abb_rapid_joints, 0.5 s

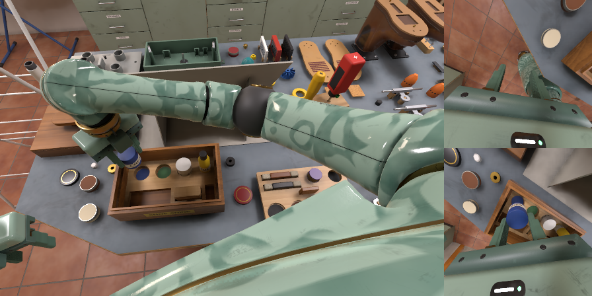R joints 63 -4 -66 82 103 -136 99, 431 71 132, 0 0 -100, 42 -91 0, 41. L joints 69 73 -86 134 98 -96 92, 317 296 104, -2 0 -100, 2 -100 0, 51. Torso joints 350. Base. Head -25 60. Camera 123 -28 570, 46 -21 -86, -42 -91 0
T_ROB_R: MoveAbsJ [63.5,-4.5,-66.0,81.5,103.0,-136.3,99.3], vmax, fine, tool0;
T_ROB_R: g_MoveTo 40.6;
T_ROB_L: MoveAbsJ [68.9,73.0,-86.4,133.8,98.0,-95.9,92.4], vmax, fine, tool0;
T_ROB_L: g_MoveTo 50.7;
Set_torso [350.0];
Set_base [0.0,0.0,0.0];
Set_head [-24.7,59.5];

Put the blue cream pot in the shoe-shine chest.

T_ROB_R: MoveAbsJ [55.8,-5.7,-64.6,76.5,88.9,-128.8,88.6], vmax, fine, tool0;
T_ROB_R: g_MoveTo 34.7;
T_ROB_L: MoveAbsJ [68.8,73.0,-86.4,133.8,97.9,-95.9,92.3], vmax, fine, tool0;
Set_base [0.1,0.1,0.0];
